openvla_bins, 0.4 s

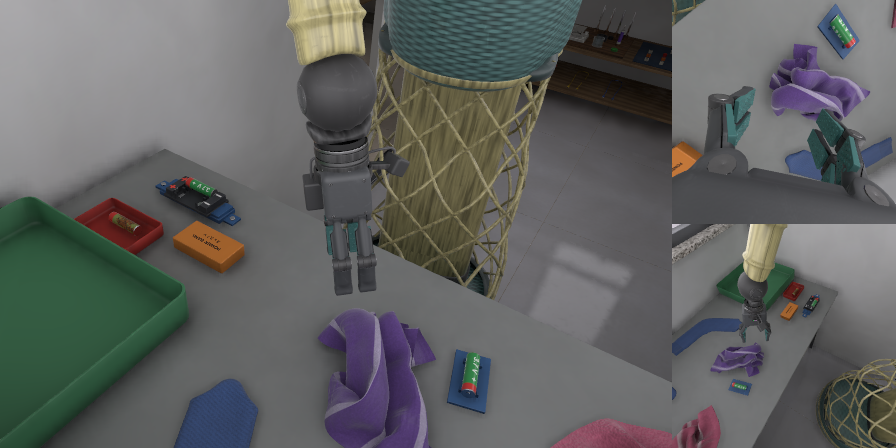R 19 51 714, 8 85 52, 12 51 -85, 80. Camera 626, 6 -77 -63

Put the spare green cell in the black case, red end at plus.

194 156 108 135 167 137 182
